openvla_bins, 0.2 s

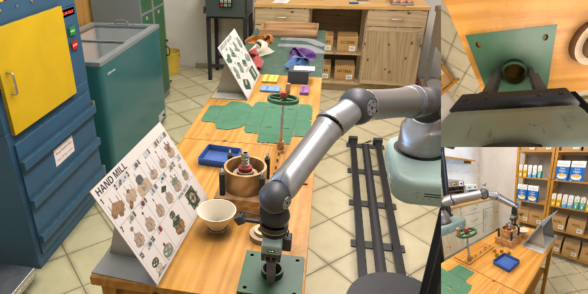R 135 318 1184, 3 89 46, 23 -45 86, 58. Base. Camera 851, -2 -89 -46

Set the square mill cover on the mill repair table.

128 129 129 128 128 128 175 128 128 128
